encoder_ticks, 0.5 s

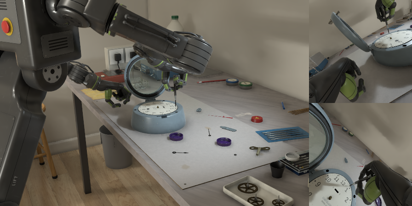R joints 50 48 -76 119 16 -91 92, 462 -216 128, 8 -7 -99, 91 -41 10, 0, tips 17 35 107, 20 52 108, 7 45 63, -10 43 56, -22 42 51. L joints 49 40 -97 98 -13 -25 93, 450 46 25, 16 -34 -93, -83 47 -31, 3, tips 17 -34 107, 18 -60 107, 6 -43 74, -10 -40 66, -21 -39 59. Torso joints 472. Base. Camera -638 -989 554, 74 59 -33, 61 -79 -4
2614,2589,1186,3397,2233,1007,3096,0,17,35,107,20,52,108,7,45,63,-10,43,56,-22,42,51,2607,2507,950,3168,1896,1761,3101,3,17,-34,107,18,-60,107,6,-43,74,-10,-40,66,-21,-39,59,472,0,0,2048

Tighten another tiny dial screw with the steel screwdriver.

2740,2782,1055,3357,2502,1612,2503,0,20,48,100,21,40,99,7,45,63,-11,43,56,-21,41,52,2607,2506,950,3167,1896,1762,3101,3,17,-34,107,18,-60,107,6,-43,73,-10,-40,66,-21,-39,59,472,0,0,2048
